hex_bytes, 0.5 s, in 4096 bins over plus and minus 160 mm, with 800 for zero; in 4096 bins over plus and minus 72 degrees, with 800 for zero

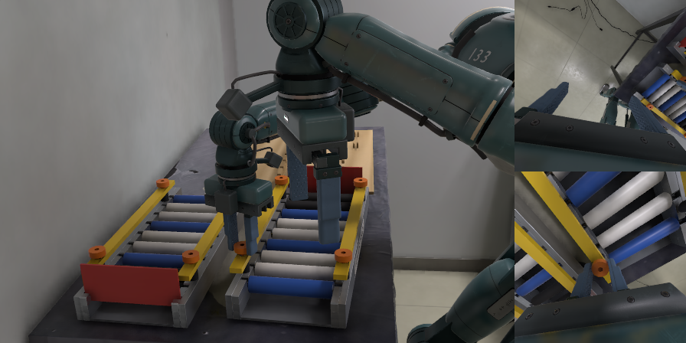R -56 489 966, 0 100 1, 83 0 -56, 28. L 44 280 630, 1 100 0, -19 0 98, 110. Base. Camera 590, -2 35 94, 100 6 0

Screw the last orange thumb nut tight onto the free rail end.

8068008008027FD4129B1800800800800800800000800800800
